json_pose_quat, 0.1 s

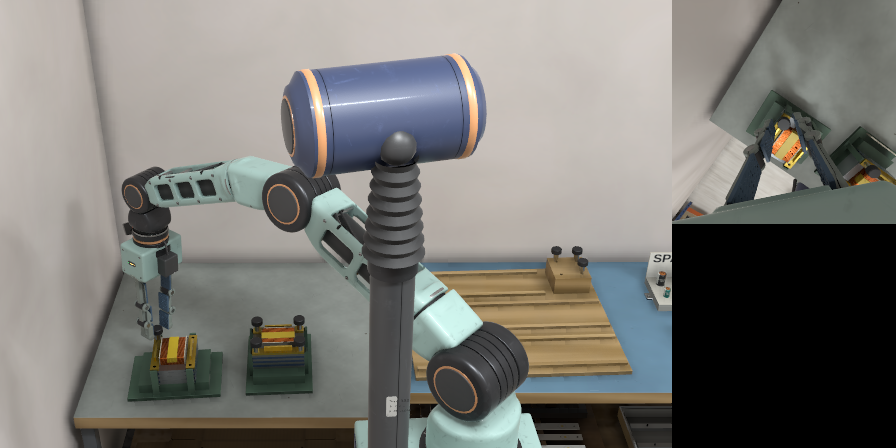R 464 510 101, -2 5 -100, 76 -65 -5, 34. Base. Camera -963 244 1170, 85 -4 -52, -6 -100 -1
{"arm": {"position": [0.464, 0.510, 0.101], "rotation": [0.028, -0.907, -0.420, 0.000], "gripper": 0.034}, "base": [0.000, 0.000, 0.000]}

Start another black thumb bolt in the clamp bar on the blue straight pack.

{"arm": {"position": [0.467, 0.498, 0.119], "rotation": [0.028, -0.912, -0.410, -0.001]}}
